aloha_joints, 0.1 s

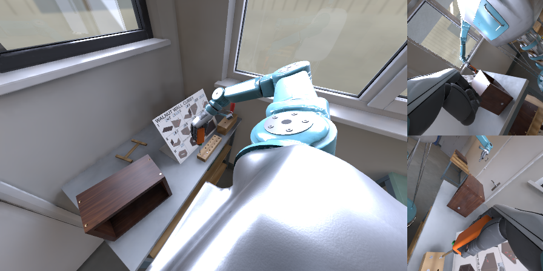R joints 67 88 -95 86 146 -50 -96, 363 -461 977, 8 11 -99, 49 86 13, 38, tips 12 12 128, 23 66 129, 3 64 135. L joints 75 52 -76 71 137 -80 -101, 481 246 1088, 9 -36 -93, 32 89 -32, 0, tips 21 -44 81, 17 -48 124, 6 -43 74. Torso joints 417. Base. Head -57 46. Camera 79 -67 1476, 38 -59 -71, -84 -54 0
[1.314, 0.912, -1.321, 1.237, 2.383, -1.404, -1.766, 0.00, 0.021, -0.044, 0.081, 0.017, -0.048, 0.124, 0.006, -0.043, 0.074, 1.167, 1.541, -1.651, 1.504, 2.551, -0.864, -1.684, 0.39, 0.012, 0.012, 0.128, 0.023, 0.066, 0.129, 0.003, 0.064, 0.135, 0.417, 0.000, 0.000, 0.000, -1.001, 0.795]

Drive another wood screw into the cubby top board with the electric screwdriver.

[1.315, 0.914, -1.320, 1.240, 2.383, -1.404, -1.765, 0.00, 0.022, -0.045, 0.081, 0.017, -0.047, 0.125, 0.007, -0.044, 0.074, 1.169, 1.553, -1.645, 1.517, 2.545, -0.867, -1.677, 0.24, 0.012, 0.028, 0.128, 0.022, 0.056, 0.127, 0.004, 0.051, 0.131, 0.417, 0.000, 0.000, 0.000, -0.999, 0.796]
